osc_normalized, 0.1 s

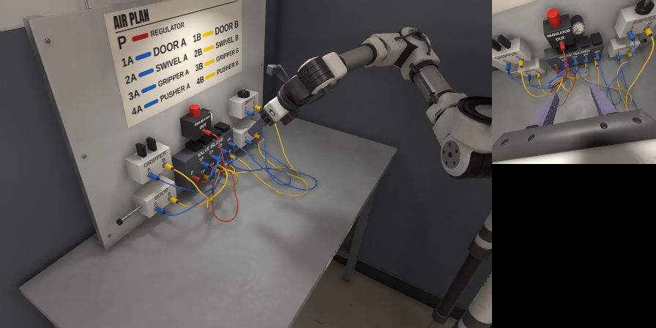R 731 101 1122, 64 1 -77, 1 -100 0, 60. Base. Camera 288 804 1576, 47 -67 -57, -82 -57 0

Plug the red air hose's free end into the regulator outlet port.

done
